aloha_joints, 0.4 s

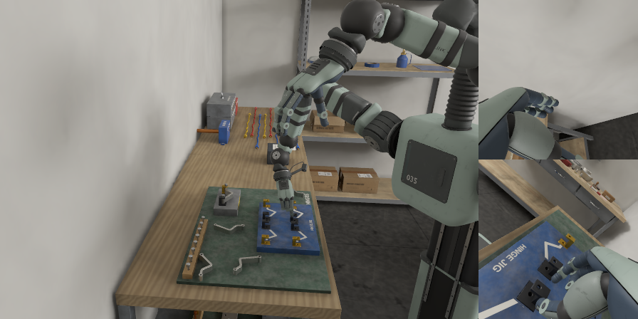R joints 143 54 -45 110 -30 -37 -109, 261 -398 928, -17 14 -98, 50 86 4, 15, tips 13 20 104, 13 58 105, 5 36 60, -8 34 54. L joints 156 -9 28 54 42 -60 -17, 567 58 1415, 0 0 -100, -100 0 0, 81, tips 13 10 103, 18 -89 104, 3 -89 105, -11 -90 102. Torso joints 827. Base. Camera 951 604 1613, -40 -84 -38, -90 43 2
[2.731, -0.156, 0.483, 0.944, 0.740, -1.048, -0.290, 1.00, 0.013, 0.010, 0.103, 0.018, -0.089, 0.104, 0.003, -0.089, 0.105, -0.011, -0.090, 0.102, 2.488, 0.941, -0.789, 1.912, -0.530, -0.650, -1.895, 0.18, 0.013, 0.020, 0.104, 0.013, 0.058, 0.105, 0.005, 0.036, 0.060, -0.008, 0.034, 0.054, 0.827, 0.000, 0.000, 0.000]

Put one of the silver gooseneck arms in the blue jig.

[2.730, -0.158, 0.482, 0.942, 0.740, -1.049, -0.290, 1.00, 0.013, 0.010, 0.103, 0.018, -0.089, 0.104, 0.003, -0.089, 0.105, -0.011, -0.090, 0.102, 2.535, 0.903, -0.834, 1.935, -0.549, -0.670, -1.877, 0.18, 0.012, 0.019, 0.104, 0.012, 0.058, 0.105, 0.005, 0.036, 0.062, -0.008, 0.034, 0.055, 0.827, 0.000, 0.000, 0.000]
